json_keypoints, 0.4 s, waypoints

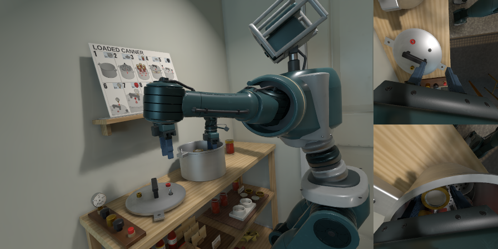R 456 -39 89, 4 5 -100, -81 58 0, 68. L 395 329 202, -2 1 -100, -94 35 2, 50. Base. Camera -151 789 397, 68 -73 -13, -74 -67 -12
{"right": {"points": [451.5, -45.0, 209.0, 491.6, -64.7, 89.2, 420.3, -13.4, 89.2]}, "left": {"points": [396.7, 328.2, 322.1, 362.0, 341.1, 202.7, 427.7, 316.5, 201.6]}, "base": [0.0, 0.0, 0.000]}

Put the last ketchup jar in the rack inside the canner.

{"right": {"points": [452.2, -47.6, 266.1, 492.0, -67.9, 146.4, 421.4, -15.7, 146.3]}, "left": {"points": [396.5, 328.4, 322.3, 361.9, 341.4, 202.8, 427.7, 316.7, 201.8]}, "base": [-0.1, 0.0, 0.000]}
